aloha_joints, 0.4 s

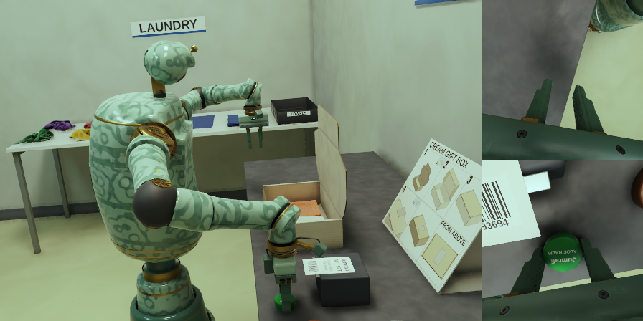R joints 65 82 -81 112 103 -85 57, 369 -430 18, -1 0 -100, -1 -100 0, 49. L joints 105 82 -88 129 138 -119 -2, 348 353 198, 0 -1 -100, -100 0 0, 30. Torso joints 337. Base. Camera 300 -1398 638, -1 96 -27, 100 -2 -8
[1.827, 1.431, -1.531, 2.258, 2.408, -2.080, -0.031, 0.27, 1.140, 1.438, -1.407, 1.956, 1.789, -1.489, 0.989, 0.44, 0.337, 0.000, 0.000, 0.000]

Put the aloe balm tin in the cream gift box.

[1.827, 1.432, -1.531, 2.258, 2.408, -2.080, -0.031, 0.27, 1.141, 1.435, -1.406, 1.954, 1.791, -1.492, 0.989, 0.38, 0.337, 0.000, 0.000, 0.000]
